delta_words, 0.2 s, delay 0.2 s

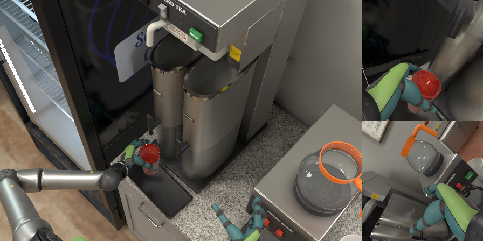R 159 1049 415, -22 0 98, 96 18 22, 96, tips 15 -12 123, 21 106 124, 4 106 125, -13 107 122, -28 104 102. L -96 1451 774, 76 59 25, 28 5 -96, 96, tips 15 12 123, 21 -106 124, 4 -106 125, -12 -107 122, -28 -105 102. Camera 2442, 1 84 54, 100 -2 0

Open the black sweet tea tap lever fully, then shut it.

L left 24 up 28 near 10 tipleft 1t500496501i500502501m500502500r500502500l500501501
